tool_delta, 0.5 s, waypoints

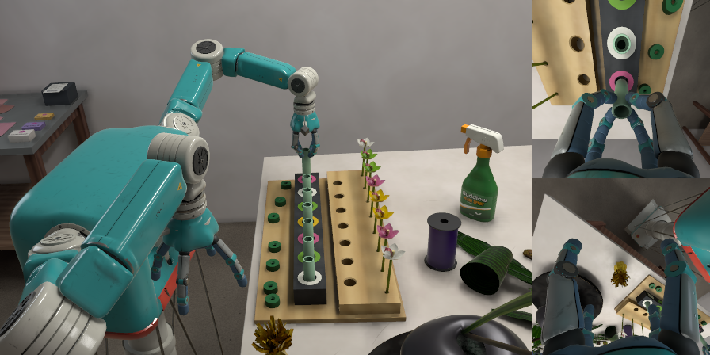R -151 559 715, 0 100 0, 20 0 98, 126, tips 0 -73 123, 72 0 123, 0 72 123, -72 0 123. L 62 720 1472, 0 100 -1, -74 -1 -67, 19, tips 0 17 123, 17 0 123, 0 -16 123, -16 0 123. Base. Camera 869, -4 47 88, 100 7 0

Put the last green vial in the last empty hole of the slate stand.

R500500500 L498499523500502500485t500491496i489500495m500514494r513500494 B500500500
